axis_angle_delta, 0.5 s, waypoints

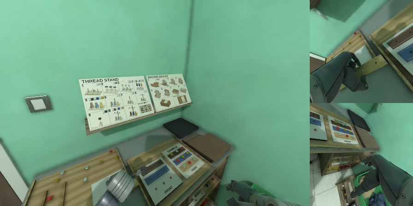R 345 -364 107, 5 -4 -100, 95 -31 6, 96, tips 15 -12 123, 21 106 124, 4 106 125, -13 107 122, -28 104 102. L 474 119 58, 0 1 -100, -87 -49 0, 22, tips 17 -21 107, 17 -71 108, 7 -45 63, -10 -41 57, -22 -41 52. Base. Camera 125 -10 635, 94 -10 -34, -10 -99 0

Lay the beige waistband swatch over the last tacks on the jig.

right position: 0.0 0.0 0.0
left position: 2.2 -12.4 0.0; rotation: -0.40 -0.36 -0.85 1.0; gripper: 0.7; thumb: 0.0 -0.5 -0.2; index: 0.1 0.8 -0.3; middle: 0.0 0.0 -0.1; ring: 0.0 -0.2 -0.1; little: 0.0 0.0 0.0
